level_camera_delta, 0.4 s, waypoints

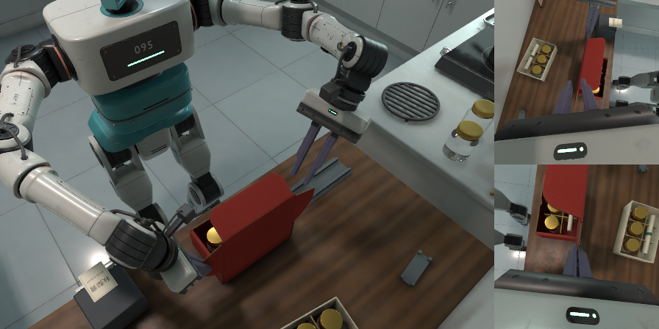R -96 771 333, 33 91 24, 59 0 -81, 2. L 112 627 477, -37 87 -34, -81 -12 57, 22. Base. Camera 928, 0 78 62, 100 0 0

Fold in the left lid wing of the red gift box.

R500500500500500500498 L550570544498530486500 B500500500
